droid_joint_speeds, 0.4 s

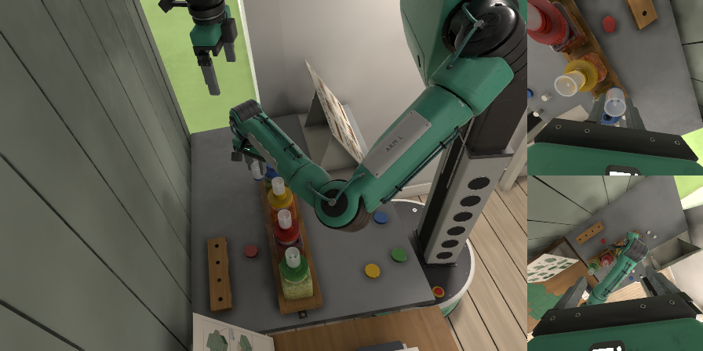R joints 120 -13 -110 57 129 -86 75, 594 187 613, 0 0 -100, -20 -98 0, 110. L joints 49 27 -65 92 53 -94 -65, 578 116 219, 1 0 -100, 86 -52 1, 35. Torso joints 889. Base. Camera 430 874 1062, 11 -65 -75, -99 -2 -13

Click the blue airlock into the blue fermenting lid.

[0.00, -0.01, 0.00, -0.01, 0.00, -0.01, 0.00, 0.00, 0.03, -0.17, -0.08, 0.24, 0.00, -0.20, 0.37, 0.77, -0.002, 0.000, 0.000, 0.000]
